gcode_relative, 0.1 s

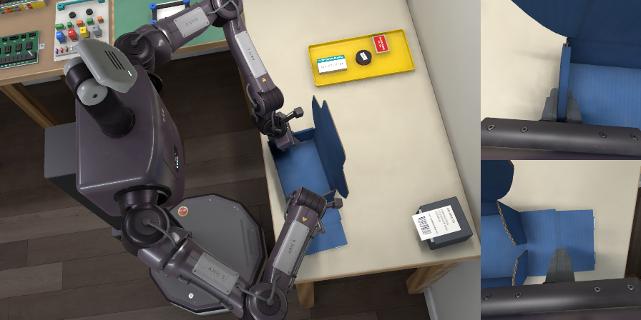R 460 -149 77, 21 3 -98, 12 -99 0, 0. L 446 151 29, 40 5 -91, 11 -99 0, 9. Base. Camera 380 -557 1561, -7 40 -91, 98 -13 -14

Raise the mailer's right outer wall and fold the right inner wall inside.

T1 G91 G1 X4.1 Y-16.1 Z-7.7 A-0.5 B2.1 C0.1 S0.5
T2 G91 G1 X0.0 Y0.0 Z0.0 A0.0 B0.0 C0.0 S0.2
